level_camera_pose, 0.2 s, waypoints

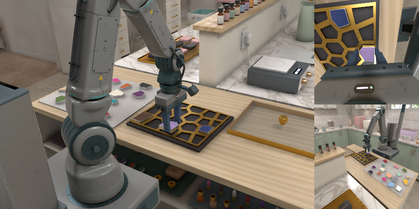R 19 563 913, 1 100 0, -61 0 -80, 49. Camera 609, -3 47 88, 100 5 0
R505641478501600500439500420049

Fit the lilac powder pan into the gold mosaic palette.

R505643478501600500440500420039
